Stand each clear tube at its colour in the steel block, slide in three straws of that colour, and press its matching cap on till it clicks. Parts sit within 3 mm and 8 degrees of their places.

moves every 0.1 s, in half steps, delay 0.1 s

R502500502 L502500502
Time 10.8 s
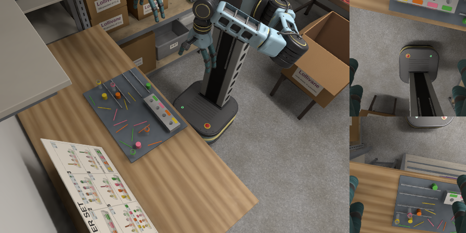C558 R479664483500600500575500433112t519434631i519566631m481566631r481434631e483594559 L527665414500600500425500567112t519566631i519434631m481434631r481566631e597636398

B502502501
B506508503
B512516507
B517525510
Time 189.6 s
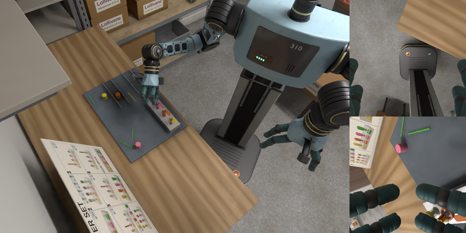C558 R481712390497570429502571570015t519485609i519516609m481515609r481485609e540692474 L583649314500600500412500548112t519566631i519434631m481434631r481566631e655620314

R470516488545432551500e384466507
R468516488545430549500e382458499
R468518490545426543500e382452491
R466516488544422539500e382446481
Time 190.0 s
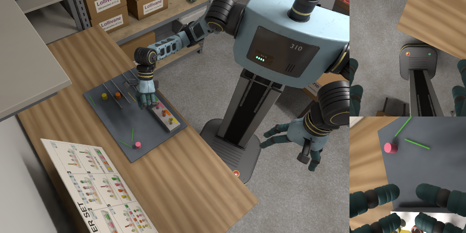C558 R476715388498586448454545577015t519485609i519516609m481515609r481485609e520685475 L583649314500600500412500548112t519566631i519434631m481434631r481566631e655620314

R466518488544420533500e386442469
R464520488544418529500
R464524486542416524500
R464528486542416518500e411446437
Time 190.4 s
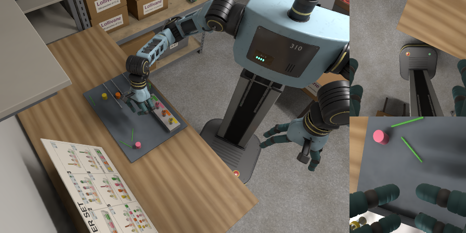C558 R470720386499596472416515553015t519485609i519516609m481515609r481485609e502675469 L583649314500600500412500548112t519566631i519434631m481434631r481566631e655620314

R462536486540418514500e431464427
R466542486536424508500e453484421
R474550488528442506500e475502432
R484556490518464502500
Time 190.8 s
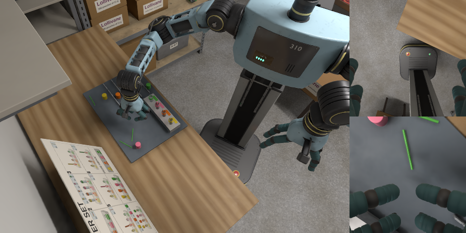C558 R464726384501600495401501511015t519485609i519516609m481515609r481485609e492671456 L583649314500600500412500548112t519566631i519434631m481434631r481566631e655620314

R492550496508482502500
R498538498
R502522500
hold
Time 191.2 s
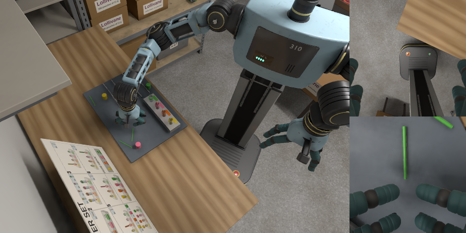C558 R462735383500600501400500499015t519485609i519516609m481515609r481485609e492673453 L583649314500600500412500548112t519566631i519434631m481434631r481566631e655620314

hold
hold
hold
hold
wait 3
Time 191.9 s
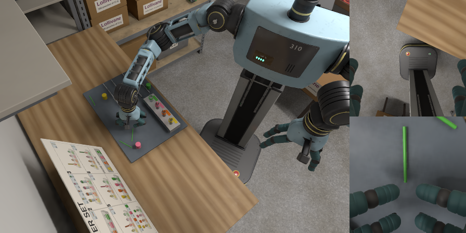C558 R462735383500600500400500499015t519485609i519516609m481515609r481485609e492673453 L583649314500600500412500548112t519566631i519434631m481434631r481566631e655620314

hold
R504510500
R504522500
R504530500
R504528500
R504522500
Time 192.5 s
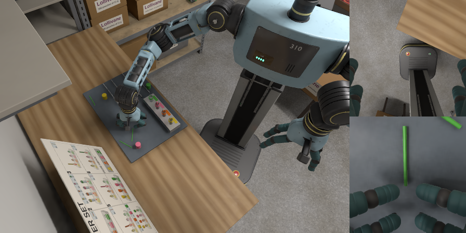C558 R462739383500600500400500499015t519485609i519516609m481515609r481485609e493675452 L583649314500600500412500548112t519566631i519434631m481434631r481566631e655620314

R504514500
hold
R502502502
hold
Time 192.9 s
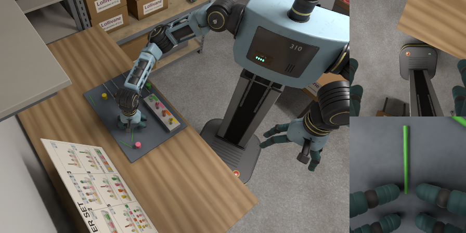C558 R462742382500600500400500499014t519485609i519516609m481515609r481485609e494675452 L583649314500600500412500548112t519566631i519434631m481434631r481566631e655620314

hold
R502502502
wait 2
Rt500504500i500495500m500495500r500504500
hold
Rt500504500r500504500
Rt500504501i500496501m500496501r500504501
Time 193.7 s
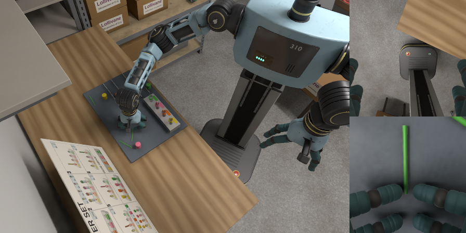C558 R462742382500600500400500499007t519488608i519511608m481511608r481488608e494675452 L583649314500600500412500548112t519566631i519434631m481434631r481566631e655620314

R502502500t500504501i500496501m500496501r500504501
Rt500504501i500496501m500496501r500504501
Rt500505500i500495500m500495500r500505500
Rt500504500i500496500r500505500
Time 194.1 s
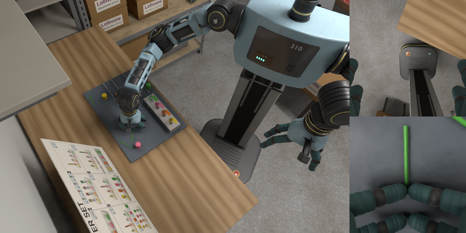C558 R462742382500600500400500499000t519493609i519507609m481507609r481492609e494675451 L583649314500600500412500548112t519566631i519434631m481434631r481566631e655620314

Rt500504497i500494496m500494496r500506496
Rt500501498i500497497m500496497r500503497
R502500502t500502498i500496497m500495497r500504497
R502494502
